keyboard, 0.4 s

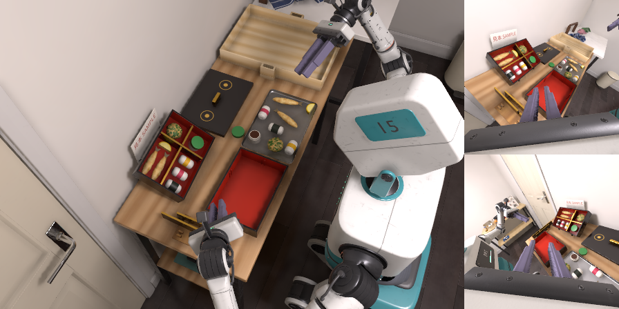R 178 953 862, -63 45 -64, -38 54 75, 34. L -75 1072 484, -1 61 80, 90 -34 28, 15. Camera 1294, -3 85 52, 100 3 0

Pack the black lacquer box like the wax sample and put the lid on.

R> a13 f78 w19 i2 e5 l26 L> a46 f60 s26 k21 q20 l4
